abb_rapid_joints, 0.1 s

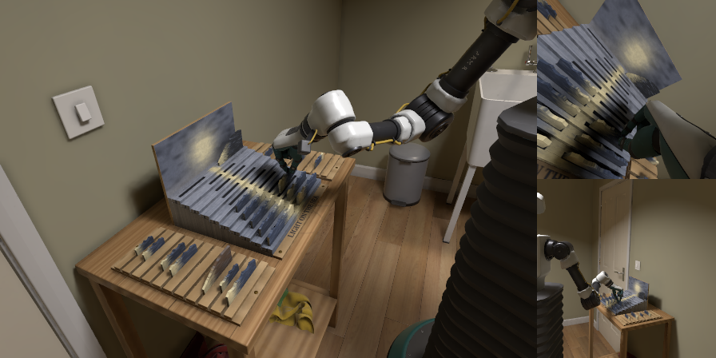R joints 1 27 103 -17 -95 58, 371 -489 935, -17 -20 -97, 45 -89 10, 0, tips 15 40 124, 16 55 126, 7 45 64, -10 42 58, -22 41 52. Torso joints 437. Base. Camera 800 117 1354, -44 -73 -52, -84 54 -6
MoveAbsJ [1.4,27.2,102.5,-17.0,-95.0,57.6], vmax, fine, tool0;
g_MoveTo 0.0;
Set_thumb [14.9,39.8,124.5];
Set_index [16.1,55.1,125.6];
Set_middle [6.6,45.0,64.3];
Set_ring [-10.4,41.6,57.9];
Set_little [-21.8,40.9,52.3];
Set_torso [437.2];
Set_base [0.0,0.0,0.0];

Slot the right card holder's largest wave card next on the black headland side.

MoveAbsJ [2.3,26.6,101.6,-17.6,-95.5,57.0], vmax, fine, tool0;
Set_thumb [15.9,49.0,121.7];
Set_index [17.2,47.0,122.7];
Set_middle [6.6,44.9,64.1];
Set_ring [-10.6,41.7,57.8];
Set_little [-21.1,40.1,52.8];
Set_base [0.1,0.0,0.0];
